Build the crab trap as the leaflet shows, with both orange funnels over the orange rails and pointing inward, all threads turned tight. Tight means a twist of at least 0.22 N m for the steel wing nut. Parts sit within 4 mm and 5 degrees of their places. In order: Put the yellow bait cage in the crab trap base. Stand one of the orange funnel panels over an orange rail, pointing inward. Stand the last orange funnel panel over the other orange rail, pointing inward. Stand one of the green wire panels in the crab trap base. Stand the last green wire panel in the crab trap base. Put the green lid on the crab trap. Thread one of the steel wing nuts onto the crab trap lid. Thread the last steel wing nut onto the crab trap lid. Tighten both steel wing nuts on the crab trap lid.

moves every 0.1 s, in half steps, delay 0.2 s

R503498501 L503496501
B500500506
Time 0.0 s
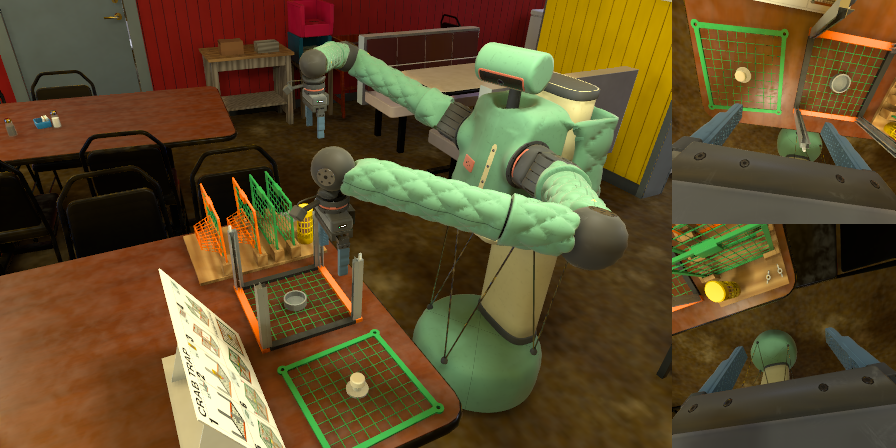C531 R483644632500600500465500594110e513608754 L499655468500600500465500594110e620619437

B500500520
L502498499 B500500537
B500500550
B500500555
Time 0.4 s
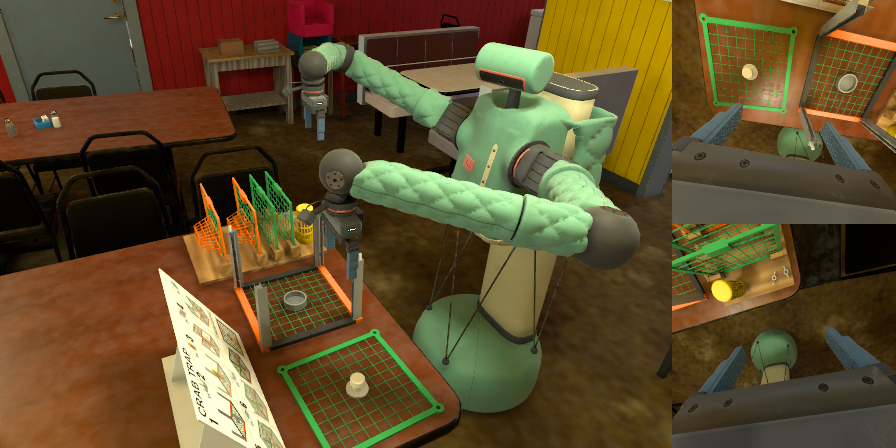C531 R483644626500600500461500592110e509608750 L505655462500600500461500592110e626619436

B500500553
B500500541
B500500524
hold
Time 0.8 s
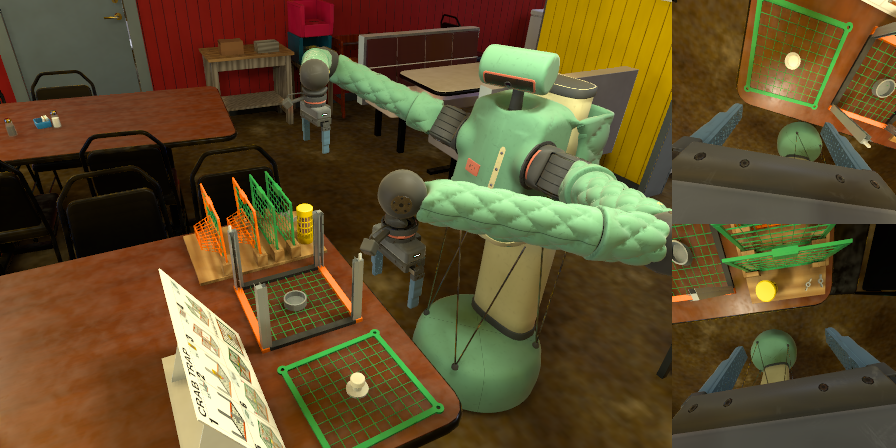C531 R485644598500600501447499585110e492608726 L533656440500600500447500585110e655619434

hold
hold
hold
hold
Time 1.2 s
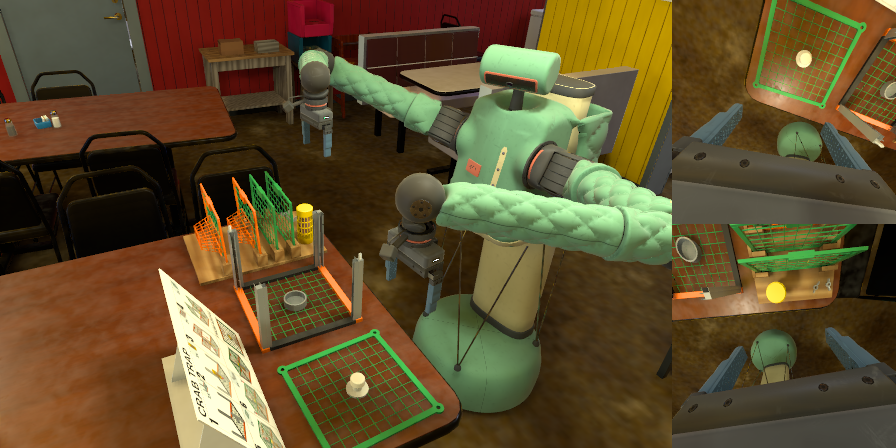C531 R486644595500600500445500584110e488609719 L538655438500600500445500584110e663619434

hold
hold
hold
R491500495500518500468
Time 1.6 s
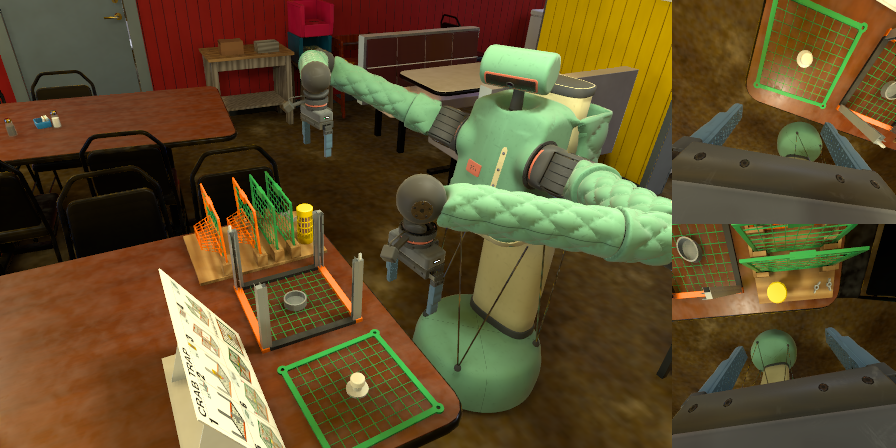C531 R486644594500600501445500584110e488608719 L538655438500600500445500583110e663619434

R481506486500538500500
R473528477500560500500e488498472
R467554473498572501500e487504469
R470582476498564501500e484518472
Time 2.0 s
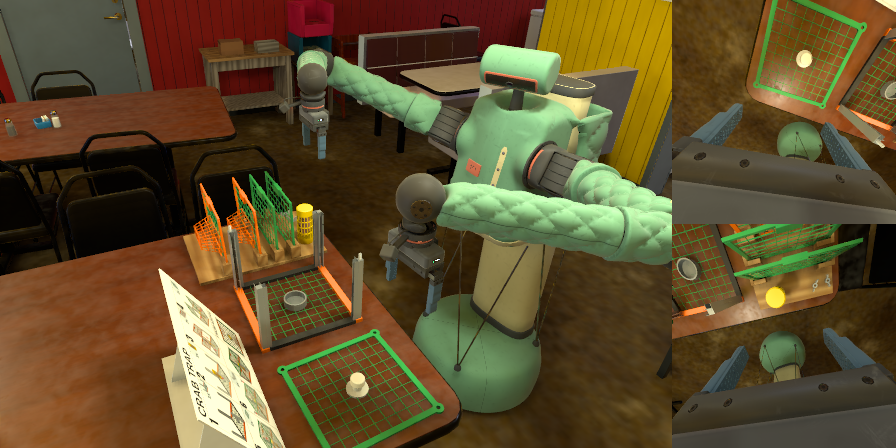C531 R483645592500600501463500593094e487608717 L538655438500600500445500584110e663619434

R476602484498548501500e482530477
R485608491498530501500e481536482
R492604497500518500500e480542484
R497586499500510500500e483536486
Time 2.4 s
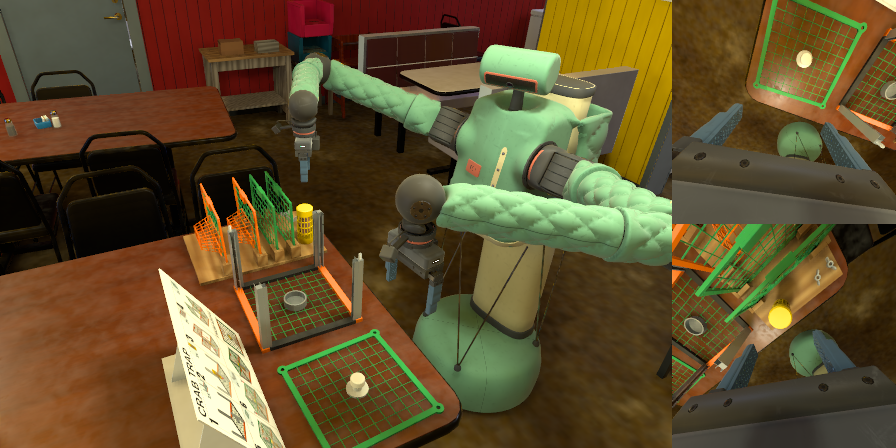C531 R477665587500600500505500600078e485611714 L538655438500600500445500584110e663619434

R500562500e487526486
R501538502
R501520502
hold
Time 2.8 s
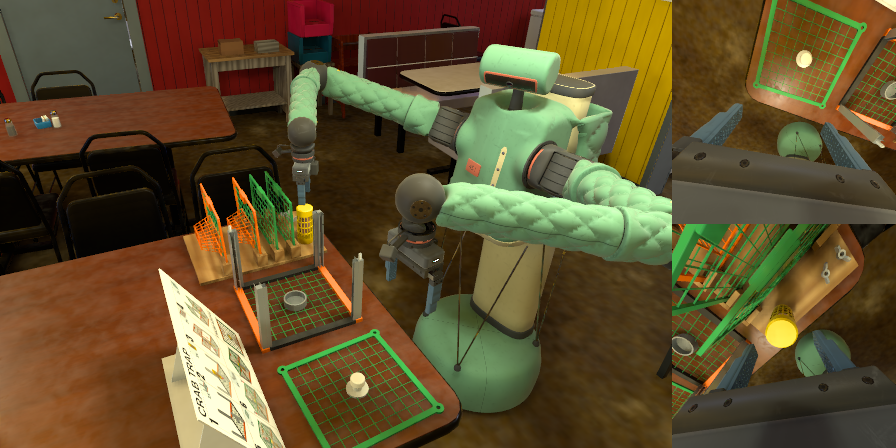C531 R476683586500600500512500599078e482618713 L538655438500600500445500584110e663619434

R503498501
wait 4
R503496501
hold
R503496501
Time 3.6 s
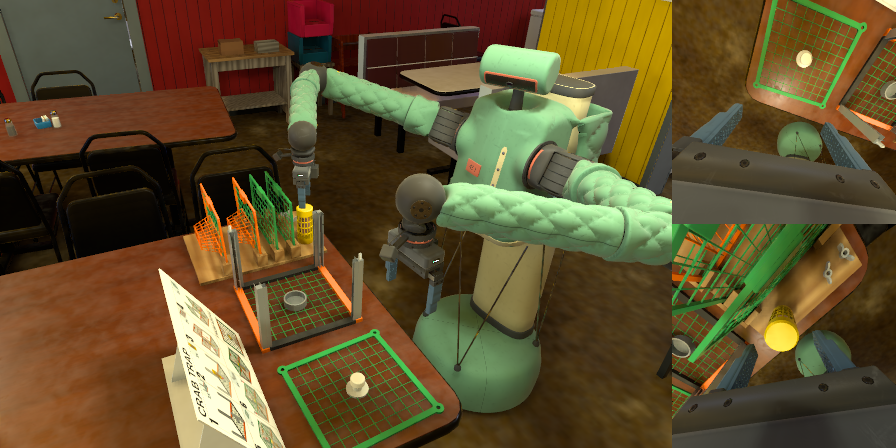C531 R476684586500600500511500599078e482619713 L538655438500600500445500584110e663619434

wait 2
R500514500
R498532496
R497540499
R498542501
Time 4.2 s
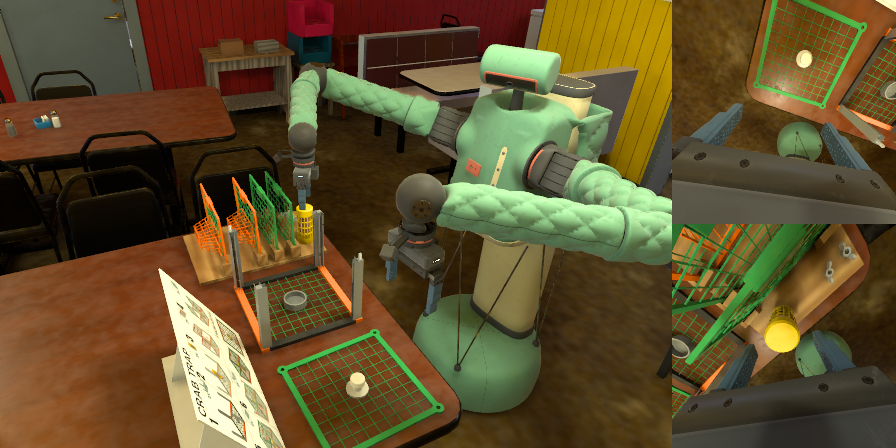C531 R476687586500600500511500599078e482620712 L538655438500600500445500584110e663619434

R501534502e493512488
R503524501500500500460e494506485
R503510501500500500460
R503502501500500500460
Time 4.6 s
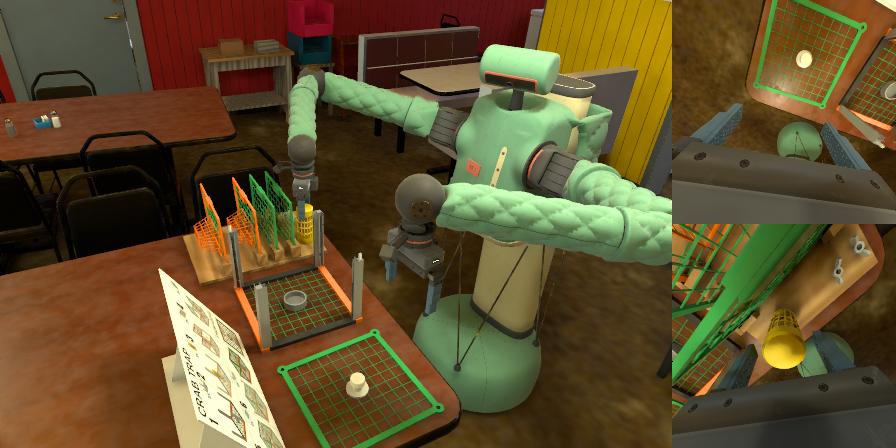C531 R475695586500600500511500599078e480623711 L538655438500600500445500584110e663619434

R501498502
R501498502498500501460
R501498502498500501490
R501496502500500500490
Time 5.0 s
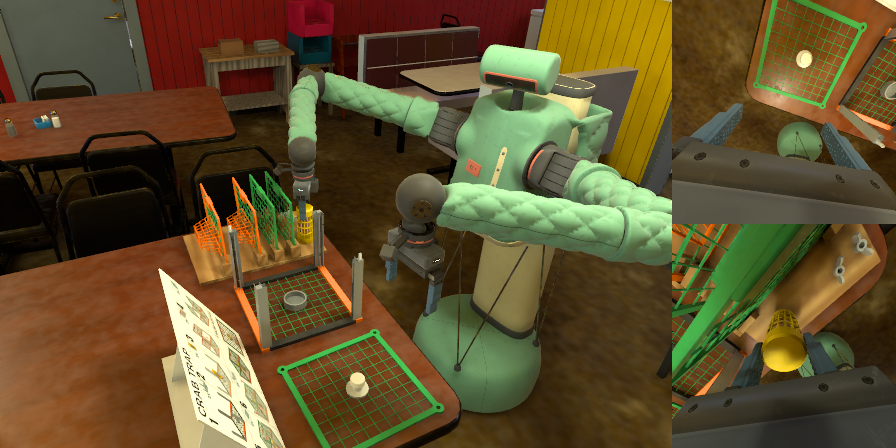C531 R476696585500600500511500599053e480623711 L538655438500600500445500584110e663619434

R501480502500500500490
R501456502
R503422501
R503392501e508460492
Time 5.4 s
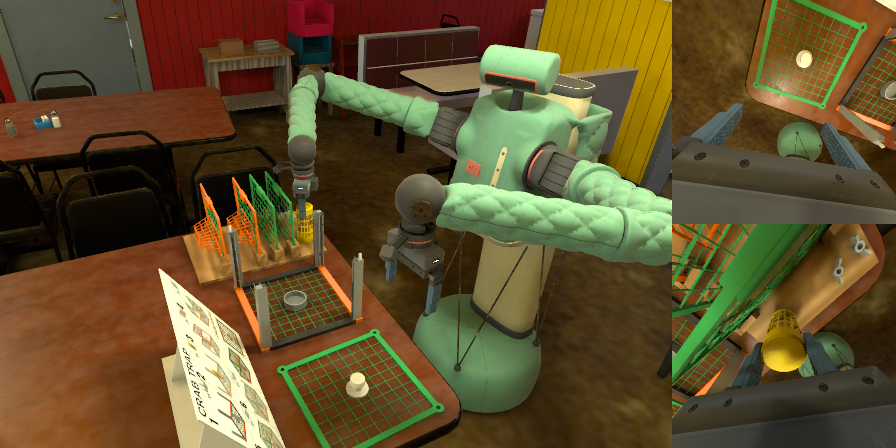C531 R475694586500600500511500599053e480623711 L538656438500600500445500584110e663619434

R502378499e509452490
R501370497500502500500e509452485
R500372489500504500500e506454473
R500378478501506502500e502452460
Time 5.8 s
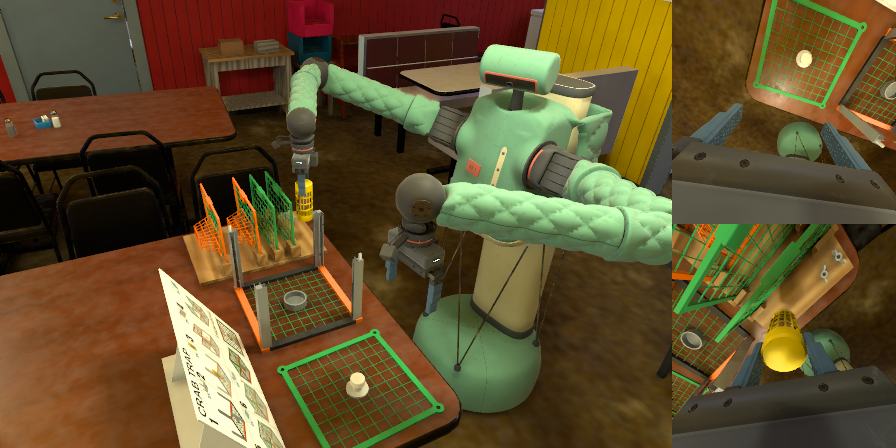C531 R475671585500600500512500599053e483615712 L538655438500600500445500584110e663619434

R499402457501512502500e498452438
R498432434500518500500e492458419
R497462406500524500500e488464394
R497486386500530500500e486470375
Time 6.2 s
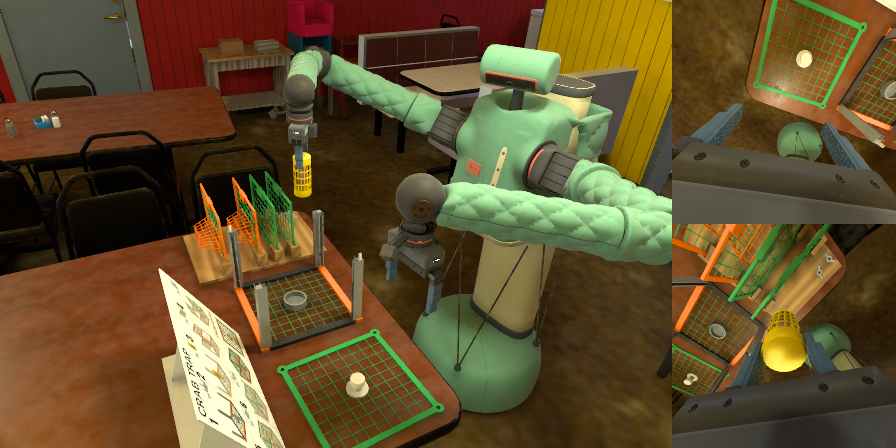C531 R475647578500600500519500598053e484604706 L538655438500600500445500584110e663619434

R497498380500532500500e488478370
R496500378498532501500e492484369
R497506375498534501500e497490364
R498514377498534501500e500498363
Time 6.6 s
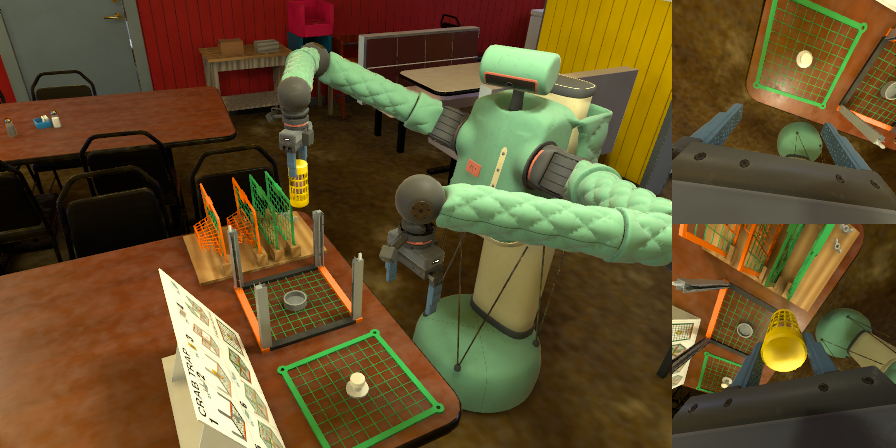C531 R474644553501600501540499592053e483596683 L538656437500600500445500584110e663619434

R496534382499532503500e502510367
R495554391499530503500e501524376
R496578408498524501500e499538392
R496596430498520501500
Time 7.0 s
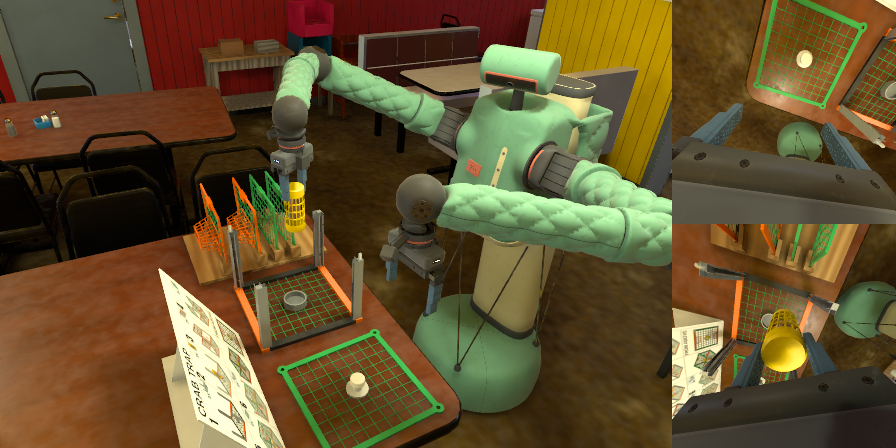C531 R473650526500600501561499579053e483593656 L538655438500600500445500584110e663619434

R497608451498514501500
R497614468498510501500
R498602486e489556459
R500576496
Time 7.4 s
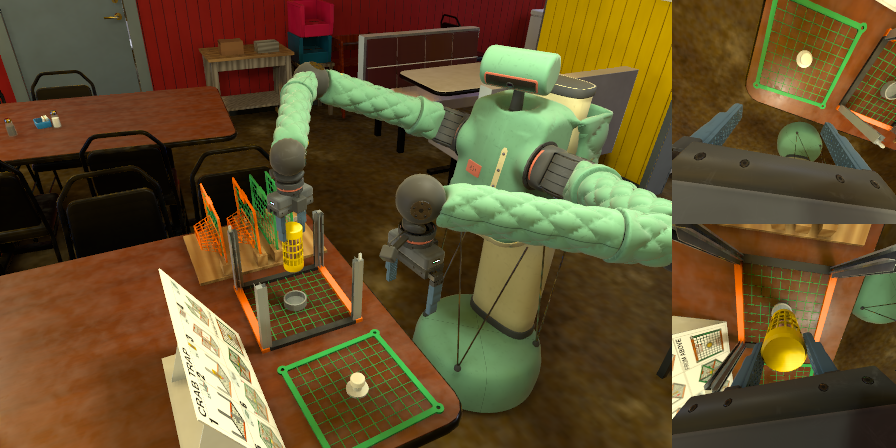C531 R472672511500600501571500570053e483601638 L538655438500600500445500584110e663619434

R503546501
R502522504
R502506504
hold
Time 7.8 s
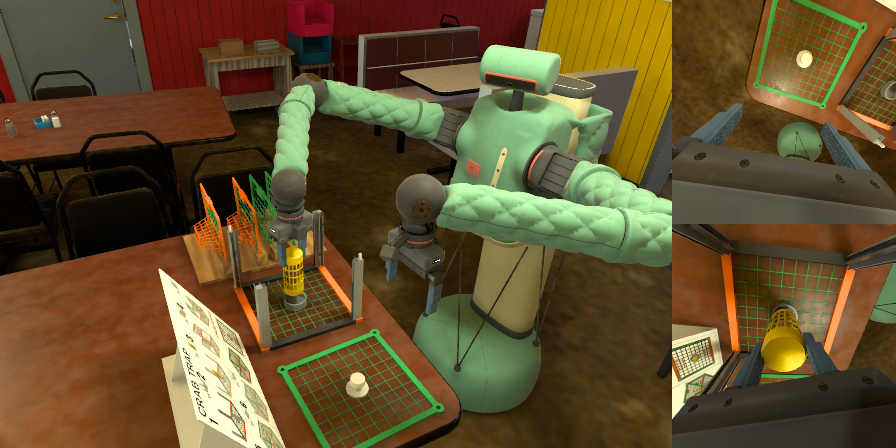C531 R472687509500600500572500569053e481609635 L538655438500600500445500584110e663619434

R501496502
hold
R501498502
R503512503
R503526503
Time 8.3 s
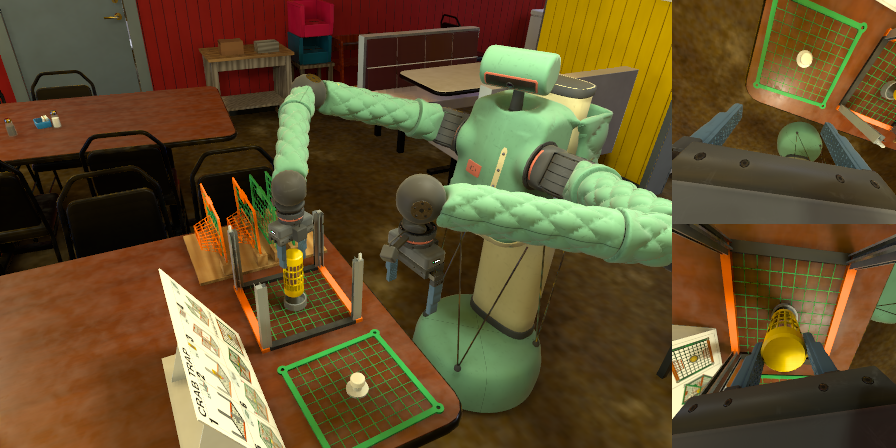C531 R472688509500600500572500569053e480610634 L538656438500600500445500584110e663619434

R503530503
R501526502
R501522502
R502520504500502500525
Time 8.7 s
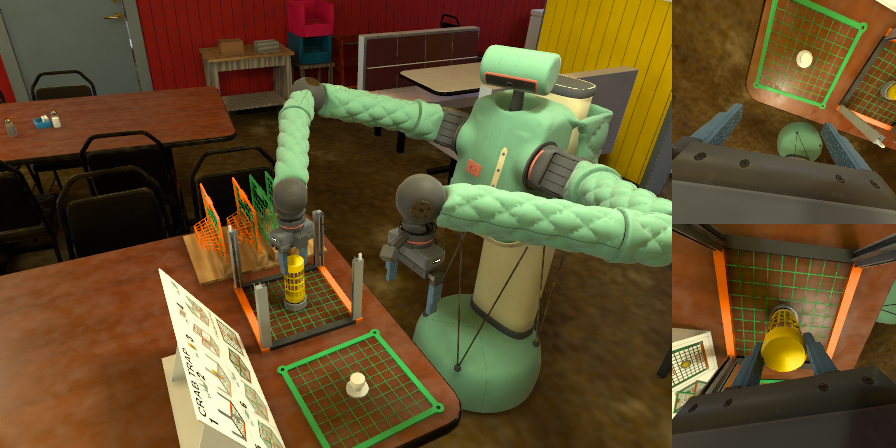C531 R473694509500600500572500569053e480612634 L538656438500600500445500584110e663619434

R502512504
hold
hold
hold
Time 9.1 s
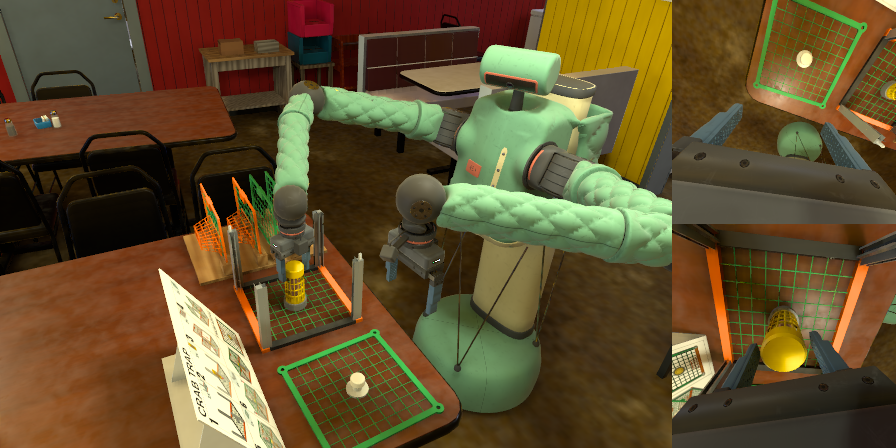C531 R473698509500600500573500568078e479615633 L538655438500600500445500584110e663619434

hold
R501474502
R500446504e507484491
R493416514e509470501
R486396528500502500500e508466514
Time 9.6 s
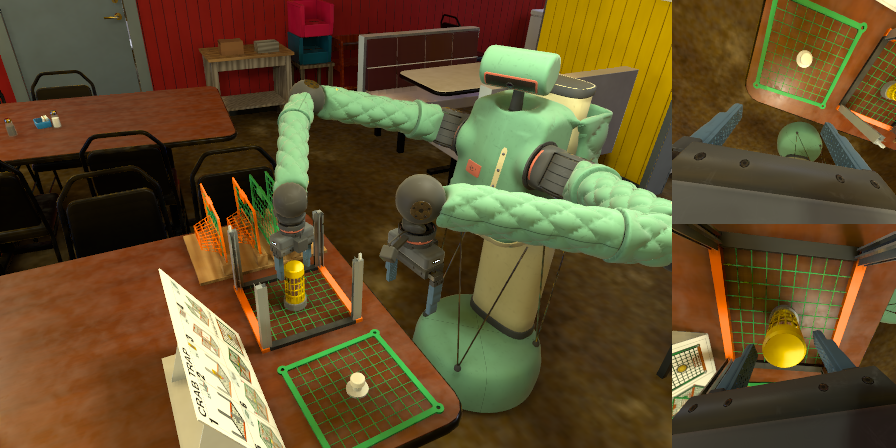C531 R472694509500600500573500568078e479614634 L538656438500600500445500584110e663619434

R474400550500506500500e502470536
R458414570500510500500e499476553
R446434588500512500500e493486566
R440454599500512500500e491496571
